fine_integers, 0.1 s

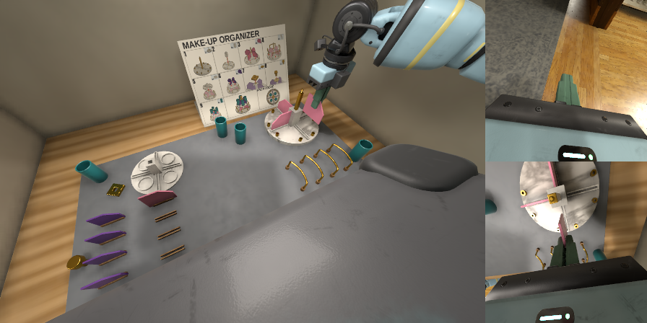R 483 -431 965, 1 0 -100, 5 -100 0, 3. L -161 267 388, -82 0 -57, 0 100 0, 0. Base. Head -25 56. Camera 182 -30 1289, 51 -24 -83, -42 -91 0
48287,-43139,96484,-31358,-820,-86,300,-16113,26723,38844,-65,-21786,-1,0,0,0,0,-4366,9766

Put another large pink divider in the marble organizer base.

48346,-43015,92156,-31346,-807,-122,0,-16110,26743,38839,-66,-21789,-4,46,-9,-7,3,-4366,9766
